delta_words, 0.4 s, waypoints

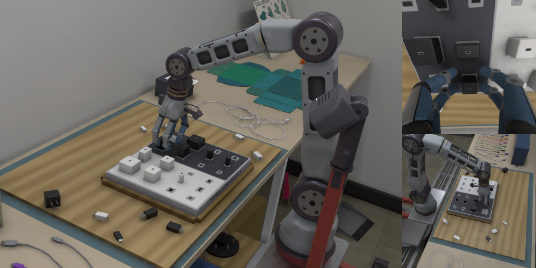R -17 710 1348, -8 100 5, -50 0 -87, 41, tips 18 -29 146, 18 28 146, -18 29 147, -18 -29 147. Base. Camera 789, 5 45 89, 99 -11 0

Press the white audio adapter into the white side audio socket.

R left 8 up 34 away 30 tipaway 2 cw 27 tipleft 2 close 11t500506499i500490498m500490498r500511498 B500500500
